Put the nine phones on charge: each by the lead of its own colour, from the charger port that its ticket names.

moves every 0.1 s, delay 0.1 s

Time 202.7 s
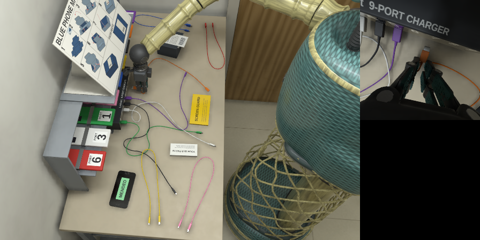C559 R453842504496600501508500600015e550730555

hold
R498500501
R496500502
R495499502
R494499502
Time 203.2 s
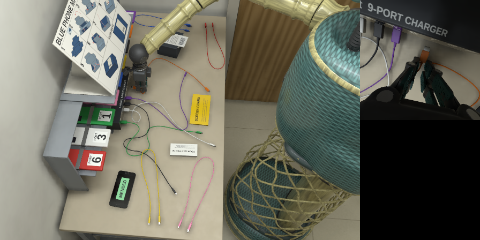C559 R453842505496600501508500600015e550730555

R494499502
R496500501
R498500500
hold
hold
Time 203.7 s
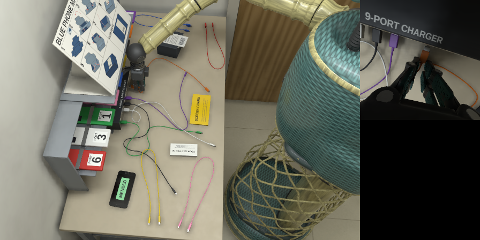C559 R450842505496600501508500600015e549731554

R500499500500500499500
hold
R499500499
R498500500
R496500500
